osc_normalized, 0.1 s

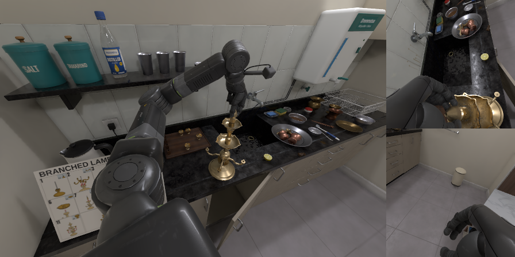R 97 -733 221, 9 32 -94, 96 -27 0, 19, tips 15 30 124, 23 64 125, 7 64 125, -10 40 66, -22 39 59. L 429 366 386, -22 -8 -97, -93 -29 24, 20, tips 15 -29 124, 24 -64 125, 6 -63 125, -10 -43 56, -22 -42 51. Base. Head 57 38. Camera 36 71 666, 43 66 -62, 84 -54 0

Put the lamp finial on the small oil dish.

[0.000, 0.000, 0.000, 0.000, 0.000, 0.000, 0.60, 0.000, 0.000, 0.000, 0.000, 0.000, 0.000, 0.000, 0.000, 0.000, 0.000, 0.000, 0.000, 0.000, 0.000, 0.000, 0.000, 0.000, 0.000, 0.000, 0.000, 0.000, 0.88, 0.000, 0.038, 0.012, 0.006, -0.013, 0.006, 0.000, -0.019, 0.006, 0.000, 0.000, 0.000, 0.000, 0.000, 0.000, 0.000, 0.000, 0.000, 0.000, 0.000]
